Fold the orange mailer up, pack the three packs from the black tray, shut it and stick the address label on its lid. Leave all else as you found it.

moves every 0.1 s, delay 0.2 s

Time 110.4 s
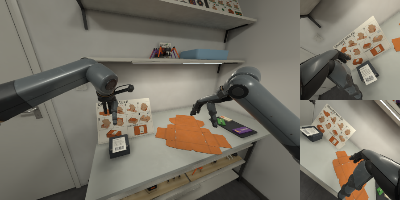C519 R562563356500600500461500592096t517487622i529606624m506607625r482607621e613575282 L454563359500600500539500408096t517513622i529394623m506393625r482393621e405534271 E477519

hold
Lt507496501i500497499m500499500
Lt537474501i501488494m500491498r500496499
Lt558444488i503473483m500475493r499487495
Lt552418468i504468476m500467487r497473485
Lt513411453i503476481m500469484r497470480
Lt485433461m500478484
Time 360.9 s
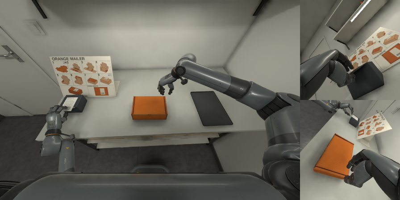C552 R523621356517598496405517526024t516527624i525567625m506567625r486567621e601569290 L362639336481542589509591459017t517468623i525437624m506434624r486435621e428624221 E500552

Lt501489497i499506498m500504499
Lt500498500i500503500m500504500r500503500
hold
Lt500501500i500499500m500500501
Lt499503501i500500501m500501500
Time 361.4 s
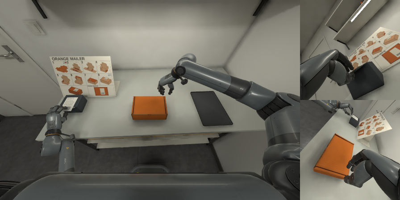C552 R523621356517598496405517526024t516527624i525567625m506567625r486567621e601569290 L362639336481542589509591459008t518463622i525440623m506437624r486436621e428624221 E500552

Lt500497500i500502500r500503500
Lt501489496i499507498m500504498
Lt500499501i500502500m500503500
Lt500495499i500503499m500502500
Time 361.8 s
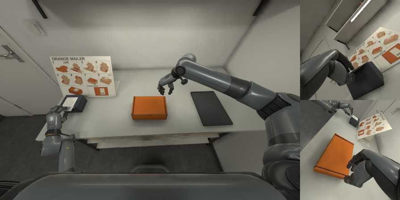C552 R523621356517598496405517526024t516527624i525567625m506567625r486567621e601569290 L362639336481542589509591459008t517464623i525441624m506439624r486440621e428624221 E500552

Lt501488496i499508497m500503499r500504500
Lt503479491i499513495m500506498r500501500
Lt503480491i499514495m500506498r500504500
Lt503480490i499515494m500506497r500505498
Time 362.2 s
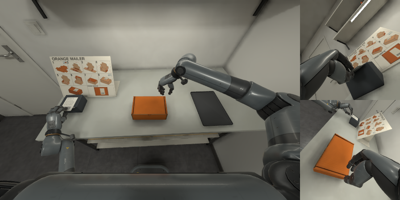C552 R523621356517598496405517526024t516527624i525567625m506567625r486567621e601569290 L362639336481542589509591459000t517459622i524444624m506442624r486442621e428624221 E500552

L500499499t503479490i499516493m500507497
R500500500 L501493497t503478489m500507497r500506498
L501484493i499516493r500505498
L503476483t504478489
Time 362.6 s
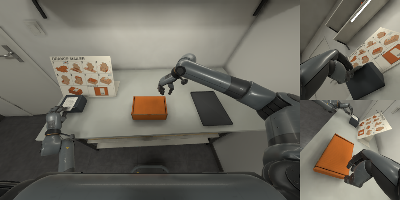C552 R523621356517598496405517526024t516527624i525567625m506567625r486567621e601569290 L362638336481542589509591459000t517457621i524445624m506444623r487444621e428624221 E500552

L505473475
L506471472
L506470471
L506468472
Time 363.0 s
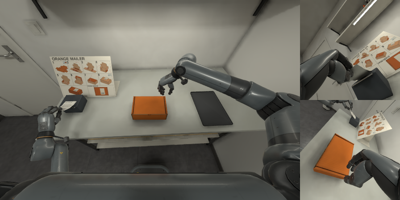C552 R523621356517598496405517526024t516527624i525567625m506567625r486567621e601569290 L363629330481543588509590458000t516456621i524446624m506444624r487449619e429622212 E500552

L505468476
L503479486t505480490m500508496
hold
hold
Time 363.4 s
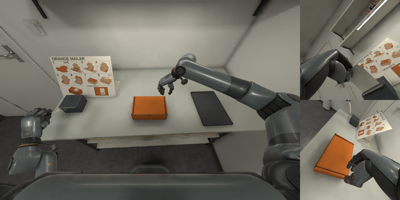C552 R523621356517598496405517526024t516527624i525567625m506567625r486567621e601569290 L366614317481543588509590458000t516456621i524446624m506444624r487449619e430617199 E500552

hold
hold
hold
L500500499
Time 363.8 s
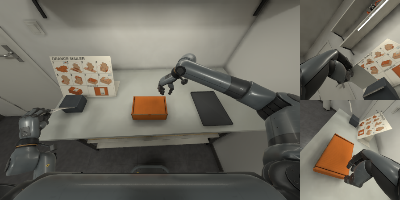C552 R523621356517598496405517526024t516527624i525567625m506567625r486567621e601569290 L366614317481543589509590458000t517456621i524446624m506444623r487449619e430616197 E500552

L500501499
hold
hold
hold
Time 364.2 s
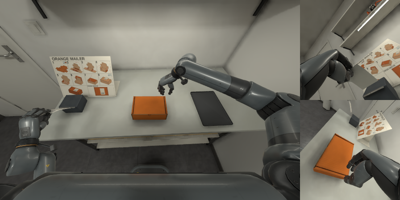C552 R523621356517598496405517526024t516527624i525567625m506567625r486567621e601569290 L366614317481542589509591459000t517456621i524446624m506444623r487449619e430616197 E500552

L519502506499510501500
L537505512498519501500e480491492
L543505513497522500500e476490494
L544504513497523500500
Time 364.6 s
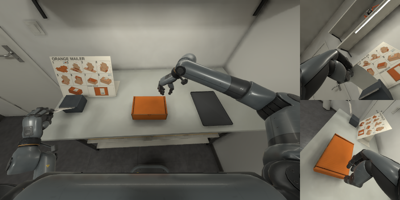C552 R523621356517598496405517526024t516527624i525567625m506567625r486567621e601569290 L372615318490543590504590457000t517456621i524446624m506444623r487449619e428615196 E500552

L545503514497523500500
L545503515497523500500t505481491i499516493
L545501516497523500500
L546500516498522500500
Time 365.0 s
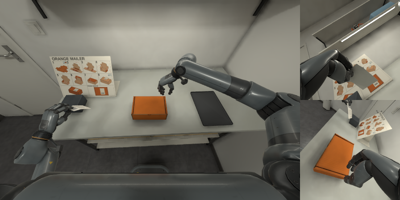C552 R523621356517598496405517526024t516527624i525567625m506567625r486567621e601569290 L393617324520547586489588454000t517456621i524446624m506444623r487449619e418611195 E500552

L549499516497516501500
L551498516497508501500
L552495516497503501500
L553493516497501502500
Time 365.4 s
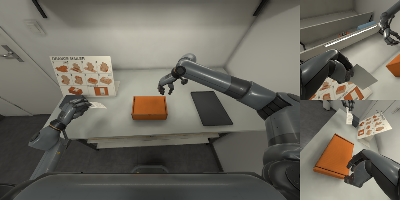C552 R523621356517598496405517526024t516527624i525567625m506567625r486567621e601569290 L412617330541550576476586456000t517456621i524446624m506444623r487449619e406608201 E500552

L553492516497500502500e500507512
L552492516498500502500
L552493515498500502500
L554494513498499502500
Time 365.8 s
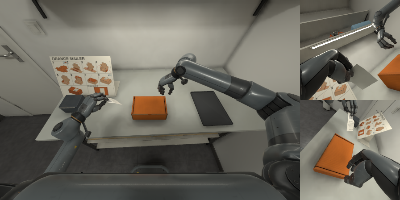C552 R523621356517598496405517526024t516527624i525567625m506567625r486567621e601569290 L438614337541555572473583452000t517456621i524446624m506444623r487449619e405610205 E500552

L555496510498494503500
L557497507500489505500
L558498504501484507500
L559499502502481508500e541524519
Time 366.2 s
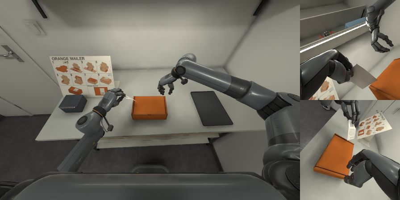C552 R523621356517598496405517526024t516527624i525567625m506567625r486567621e601569290 L459613342537559572472581448000t517456621i524446624m506444623r487449619e404613214 E500552

L560500499502480508500e558525515
L560500497502480508500e564520516
L560500496502480508500e554514528
L555500496502482508500e542508538
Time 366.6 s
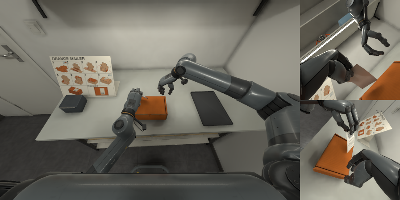C552 R523621356517598496405517526024t516527624i525567625m506567625r486567621e601569290 L486613343505560580479579443000t517456621i524446624m506444623r487449619e421623222 E500552

L533500497501489505500e524503527
L510500499
hold
hold
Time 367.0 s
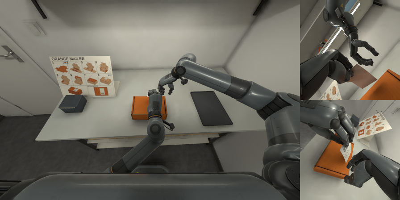C552 R523621356517598496405517526024t516527624i525567625m506567625r486567621e601569290 L504613341482557580485579440000t517456621i524446624m506444623r487449619e440627234 E500552

hold
hold
Lt505482492i499517492m500509496
L500501501
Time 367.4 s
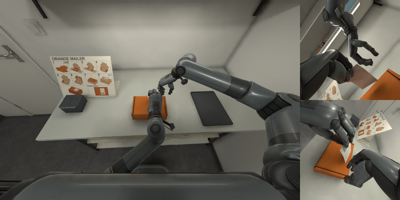C552 R523621356517598496405517526024t516527624i525567625m506567625r486567621e601569290 L504613342483557580485579440000t517456621i524446624m506444623r487449619e440627235 E500552

hold
hold
hold
R496500500 L497506505501496493500e497500511
R491500500 L495512508501492488500e494500521
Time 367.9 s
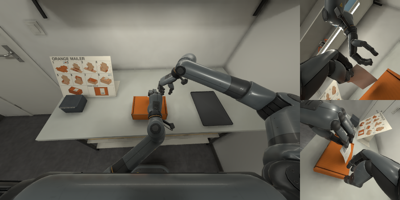C552 R523621356517598496405517526024t516527624i525567625m506567625r486567621e601569290 L504614342483557580485579440000t517457621i524447624m506445623r487449619e440627235 E500552

R489501501 L496515505500493490500e492499520
R489501502 L498517499500496494500e490498514
R490500501500499500500 L499518493e488498509
R490499500 L500518489500499500500e490499502
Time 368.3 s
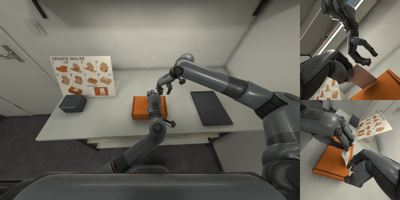C552 R520621356517598496405517526024t516527624i525567625m506567625r486567621e599570292 L502618344483559579499580440000t517457621i524447624m506445623r487449619e438627241 E500552

R489500500 L501518488
R489500500 L500518489
R490501500 L500518490
R491501501 L500517491
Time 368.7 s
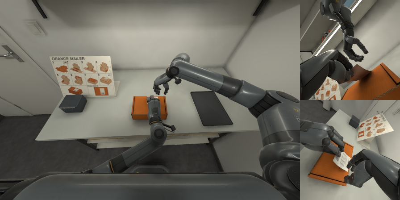C552 R516621356517598496405517525024t516527624i525567625m506567625r486567621e596571294 L502625341483559579502580440000t517457621i524447624m506445623r487449619e434626243 E500552

R494500501 L500511495
hold
hold
hold
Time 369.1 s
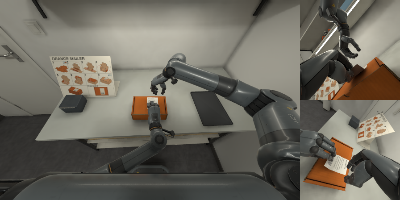C552 R512621357517598496405518525024t516527624i525567625m506567625r486567621e594571296 L502633337483559579502580440000t517457621i524447624m506445623r487449619e433626241 E500552

hold
hold
L500499499
hold
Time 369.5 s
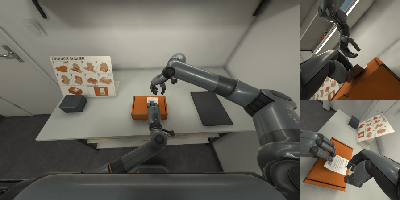C552 R512621357517598496405517525024t516527624i525567625m506567625r486567621e594571296 L502633337483559579502580440000t517457621i524447624m506445623r487449619e433626241 E500552

hold
hold
R489517493
R479533487
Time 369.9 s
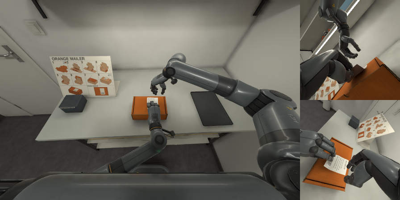C552 R512621357517598496405517525024t516527624i525567625m506567625r486567621e594571296 L502633336483559579502580440000t517457621i524447624m506445623r487449619e433626240 E500552

R484534489
R493526494
R498519496
R501512498
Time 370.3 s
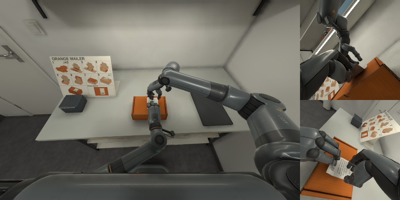C552 R506632353517598496405518525024t516527624i525567625m506567625r486567621e591576296 L503633336483559579502580440000t517457621i524447624m506445623r487449619e433626240 E500552

R502508499
Ri500502501 Lt504480492i499517492m500509495
Ri500503501
Ri500504502
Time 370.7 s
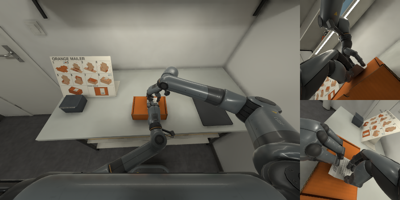C552 R505636353516599496405516525023t516527624i525565624m506567624r486567621e591579295 L502633337483559579502580440000t517457621i524447624m506445623r487449619e433626241 E500552

Ri500505502 Lt503485494i499513494m500507497
Rm500501500 Lt501495498i500505498m500502499
Ri501506502 L500500500t500500499i500500499m500500499
Ri501507502 L500500499t500501500i500499500m500499500r500499500
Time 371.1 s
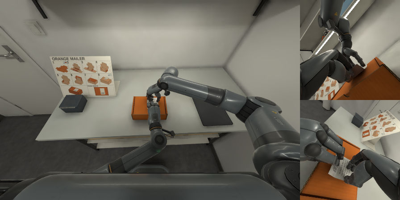C552 R505636353516599496404516525022t516527624i525564624m506567625r486567621e591579295 L502633337483559579502580440000t517457622i524447624m506445624r487449619e433626241 E500552

Lt500501500i500498500m500498500r500498500
Ri501508501 Lt500501499i500498500m500497500r500497500
Lt500501499i500498500m500498500r500497500
Ri501508501 Li500498500
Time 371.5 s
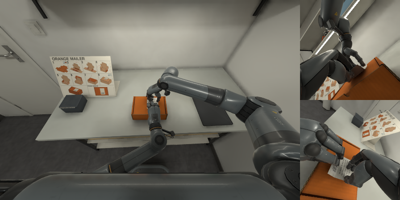C552 R505636353516599496404516525023t516527624i525564624m506567624r486567621e591579295 L502633336483559579502580440000t517460622i524446624m506444623r487448619e433626241 E500552

Ri501508502 Lt500501499i500497500m500498500r500497500
Ri501509502 Lt500504500i500495500m500497500r499494501
Rm500500501 Lt500505501i500495501m500497501r499493501
Lt500505501m500497501
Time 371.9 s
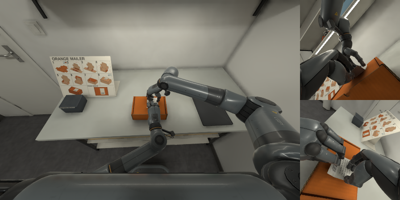C552 R505636353516599496404516525023t516527624i525565624m506567624r486567621e591579295 L502633336483559579502580440005t517464622i524443624m506441624r487445619e433626241 E500552

Ri501509502 Lt500507501i500496501m500496501r500495501
L500500500t500507500
Ri501509502 Lt500505500
Ri501510502 Li500499500m500499500
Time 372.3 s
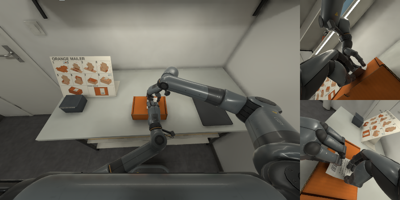C552 R505636353516599497404516525023t516527624i525566624m506567624r486567621e591579295 L502633336483559579502580440016t517470623i525438625m506437624r486438620e432626241 E500552

L500500499t500501500i500499500m500499500r500498500
L500500494
L500500487i500498500m500498500r500498500
Ri501510502 L501497475
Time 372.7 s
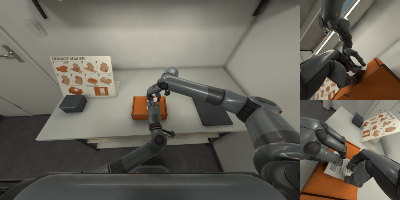C552 R505636353516599497404516525023t516527624i525566624m506567625r486567621e591579295 L502633336483559579502580440023t517475623i525435625m506435625r486435621e432626241 E500552

L500494467t499500500
Rm500502500 L487490474t498499500
L472487486
Ri501510502 L461486493t497498499
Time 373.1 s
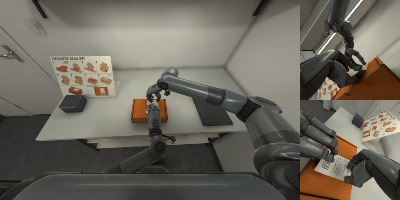C552 R505636352516599496404516524023t516527624i525566625m506566625r486567621e591579295 L502632329483559579502580440026t518476624i525434625m506433625r486433621e430626235 E500552

Rm500499500 L454486496t496496499
Ri500505501m500499500 L453487498
L455486499e460480489
Ri500505501 L455486500e460476490
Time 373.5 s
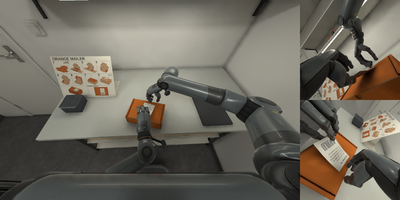C552 R505636353515599496404516524026t516527624i526570626m506568625r486567621e591579296 L486626323483560579502580440024t516474624i525433625m506433625r486433621e416622229 E500552

L459487500t501500500e464475489
Ri500504500 L475492500
Ri500503500 L492497501
Lt501500500
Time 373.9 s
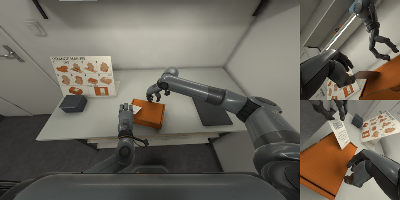C552 R505636353515599496404515524025t516526624i526570626m506567625r486567621e591579296 L467620322484560579502580440023t515473623i525433625m506433625r486433621e399612224 E500552

Ri500503501
Ri500502501 L501501502
Ri500501501
L500501503t501501500
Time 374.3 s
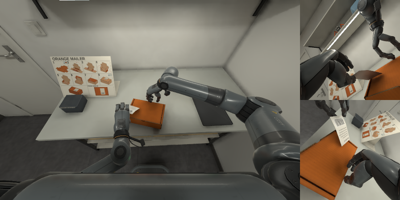C552 R505636352515599496404515525026t516526624i526570625m506567625r486567621e591579295 L465619322483559579502580440023t516473623i525433625m506433625r486433621e397611223 E500552

Ri500501501 L500502504
Ri500501501
Ri500500501
Ri500499500
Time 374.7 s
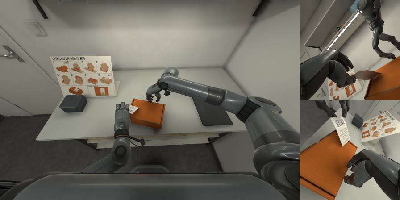C552 R505636353515599496404515525025t516526624i526569625m506567625r486567621e591579295 L465619323483559579502580440024t517473623i525433625m506433625r486433621e398611224 E500552

hold
R505506501
R505498501499501498500 L501499502
R505489499499503498500 L502497502
R504483494500506499500 L502496501t499500500
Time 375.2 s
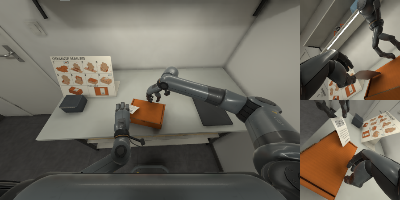C552 R505636352515599496404516525025t516526624i525569625m506567625r486567621e591579295 L465619323483559579502580440024t517474623i525433625m506433625r486433621e398611223 E500552

R505483487500509499500i500499500 L501496500
R507485482500510500500 L500496500
R509487480500509500500 L500496500
R511489482500509500500 L501496501
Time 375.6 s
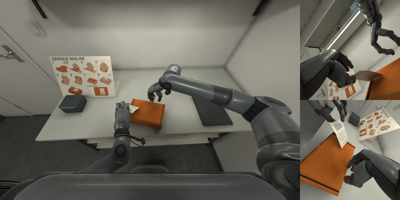C552 R507629348516598494408517535024t516526624i525568625m506567625r486567621e594577293 L465618323483560578502580440024t517474623i525433625m506433625r486433621e398611223 E500552

R512489485500509500500 L501496501
R513490487 L501496501
R515490490 L501496501
R519490494 L501497501
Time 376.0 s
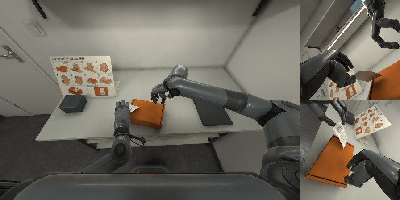C552 R512624341515599492413517547024t516526624i525567625m506567625r486567621e602575287 L466616323483560578502580440024t516474623i525433625m506433625r486433621e398611223 E500552

R519493496 L501497500
R511496498 Lt501499501
L500500500
Lt501499500
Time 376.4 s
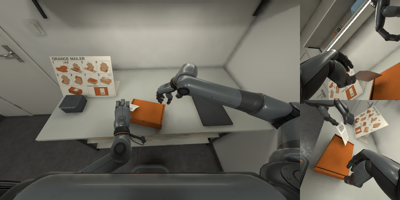C552 R519620338515599492413517546024t516526624i525567625m506567625r486567621e608571282 L466615324483560579502580440024t516474623i525433625m506433625r486433621e399612224 E500552

hold
hold
hold
L500499499
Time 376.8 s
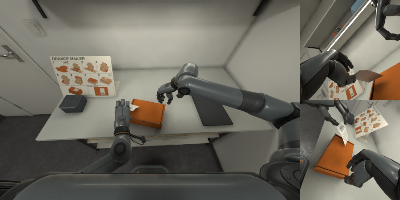C552 R520620338515599492413517546024t516526624i525567625m506567625r486567621e609570281 L466615324483560579502580440023t517472624i525433625m506433625r486433621e399612224 E500552

L500499498t499501500
hold
hold
hold
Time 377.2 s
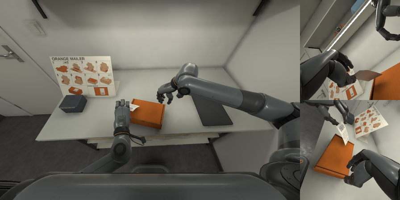C552 R520620338515599492413517546024t516526624i525567625m506567625r486567621e609570282 L466614323483560579502580440023t517473624i525433625m506433625r486433621e399612223 E500552

hold
hold
R498500501 L513498502500498500500
R496500502 L527497504500496500500
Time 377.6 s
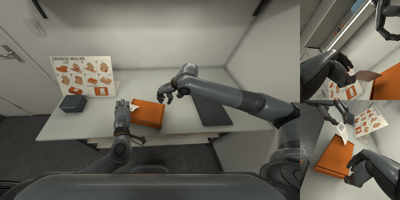C552 R520620338515599492413517546024t516526624i525567625m506567625r486567621e608570282 L466614323483560579502580440024t517473624i525433625m506433625r486433621e399612223 E500552

R495500502 L533497505500496500500
R495500502 L533498505500496500500
R495500502 L533499505500496500500
R494500502 L533500505e535513517
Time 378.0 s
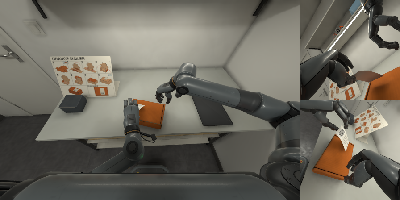C552 R518620339515599492413517546024t516526624i525567625m506567625r486567621e607571283 L477613325479560578505580440024t517473624i525433625m506433625r486433621e410619227 E500552

R494501501 L533503505500499500500e530509516
R495501502 L531506504e527506513
R495500502 L521510502t501501500
R494500501 L509514500
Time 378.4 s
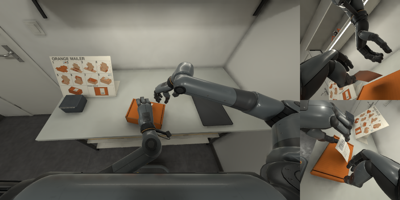C552 R516620339515599492413517546024t516526624i525567625m506567625r486567621e606572285 L490614327476559577507580441024t517473624i525433625m506433625r486433621e426625234 E500552

R493500501 L502516498
R494500502 L499516495
R495500502 L498515494t500499500
R495500502 L499515493
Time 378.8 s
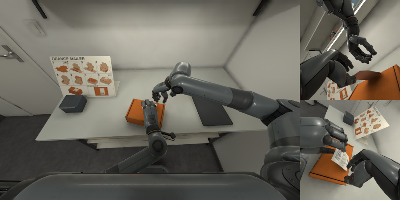C552 R513620340515599492413517546024t516526624i525567625m506567625r486567621e604573286 L496620327476559577508580441025t517474624i525433625m506433625r486433621e430626235 E500552

R495500502 L499514493
R495500502 L498513494
R495500502 L498513495t499500500
R495500501 L499511496
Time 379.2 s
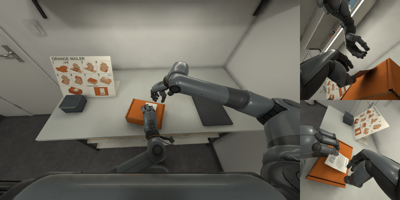C552 R511621341515599492413517546024t516526624i525567625m506567625r486567621e602573288 L495627324476559577507580441024t517473624i525433625m506433625r486433621e428626233 E500552

R497500501 L500506498
R499500500 L500502499
hold
hold
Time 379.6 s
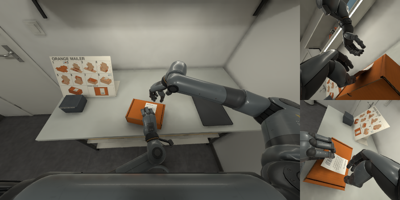C552 R509621342515599492413517546024t516526624i525567625m506567625r486567621e600574289 L495630322476559577508580441024t517473624i525433625m506433625r486433621e427625232 E500552

hold
hold
R488518498
R477535496
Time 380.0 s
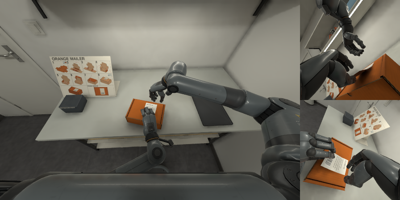C552 R509621342515599492413517546024t516526624i525567625m506567625r486567621e600574289 L494630322476559577508580440024t517473624i525433625m506433625r486433621e427625232 E500552

R481535496
R492527498
R499519498
R500511498
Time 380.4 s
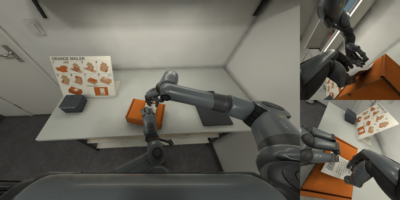C552 R503631341515598492413517546024t516526624i525567625m506567625r486567621e596580291 L495630322476560577508580440024t517473624i525433625m506433625r486433621e427625232 E500552

R501500498i500501500
R501491496e503493502 Lt501500500
R497487487
R495489476
